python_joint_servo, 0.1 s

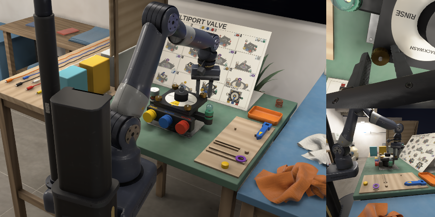R joints 19 37 75 0 69 144, 529 -163 119, 0 0 -100, -29 96 0, 36. Torso joints 479. Base. Camera -966 -470 870, 84 27 -48, 32 -95 4
arm.servo_j([0.335, 0.643, 1.301, 0.000, 1.197, 2.509])
arm.gripper.move(0.036)
torso.move(0.479)
base.move(0.000, 0.000, 0.000)

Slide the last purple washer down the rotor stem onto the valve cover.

arm.servo_j([0.335, 0.640, 1.299, 0.000, 1.202, 2.511])
